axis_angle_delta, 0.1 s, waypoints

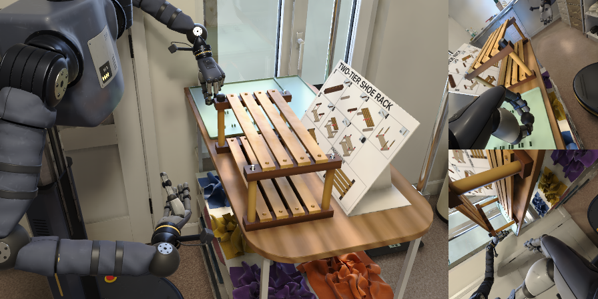R 290 -98 129, -30 77 56, 24 63 -74, 96, tips 15 -12 123, 21 106 124, 4 106 125, -13 107 122, -28 104 102. L 295 432 97, 0 0 -100, -59 80 0, 20, tips 15 -28 124, 24 -62 126, 7 -63 125, -10 -42 56, -22 -42 51. Base. Camera 524 -968 806, -10 83 -55, 99 12 -1

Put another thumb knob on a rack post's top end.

right position: 0.0 0.0 -0.1; thumb: 0.0 0.0 0.0; index: 0.0 0.0 0.0; middle: 0.0 0.0 0.0; ring: 0.0 0.0 0.0; little: 0.0 0.0 0.0
left position: 2.3 -2.7 4.0; rotation: -0.39 0.92 -0.02 0.4; gripper: 0.6; thumb: 0.2 -1.3 -0.3; index: -0.1 0.8 -0.2; middle: 0.0 0.4 -0.1; ring: 0.0 0.1 0.1; little: 0.0 0.0 0.0
base: 0.0 0.0 0.0
